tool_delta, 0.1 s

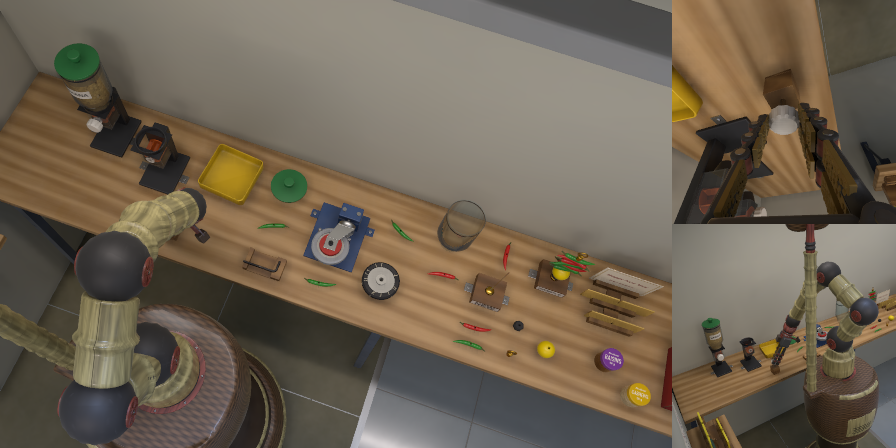R -341 1505 615, -35 90 26, -60 0 -80, 36. Base. Camera 1604, 6 92 38, 100 -6 0

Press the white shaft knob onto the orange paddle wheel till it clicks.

R500500500500500500488 B500500500
